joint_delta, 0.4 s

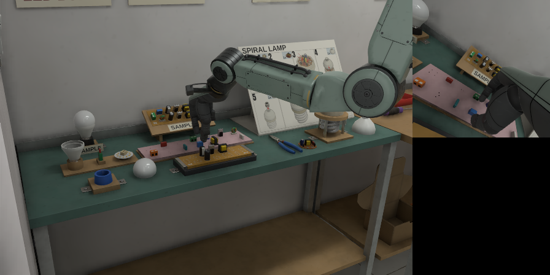R joints 36 7 90 -23 -63 36, 500 -371 56, 3 -6 -100, 38 -92 7, 18, tips 19 30 149, 20 83 150, 8 52 89, -13 49 80. Torso joints 757. Base. Camera 482 715 472, 0 -93 -37, -100 0 1

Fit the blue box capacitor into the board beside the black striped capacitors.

R500499480495520510495t500505500i500496500m500500500r500500499 B500500500
